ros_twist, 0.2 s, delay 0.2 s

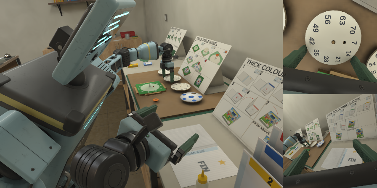R 433 -140 261, 52 84 -14, 78 -54 -33, 110. L 397 749 38, 3 -1 -100, 47 -88 2, 110. Base. Camera 442 -524 520, -17 89 -42, 99 15 -9

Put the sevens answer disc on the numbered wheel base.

right_twist: {linear: {x: 0.000, y: 0.000, z: 0.000}, angular: {x: 0.00, y: 0.00, z: 0.00}}
right_gripper: {position: 0.110}
left_twist: {linear: {x: 0.002, y: 0.000, z: 0.054}, angular: {x: 0.02, y: 0.04, z: 0.31}}
left_gripper: {position: 0.101}
cmd_vel: {linear: {x: 0.000, y: 0.000}, angular: {z: 0.00}}
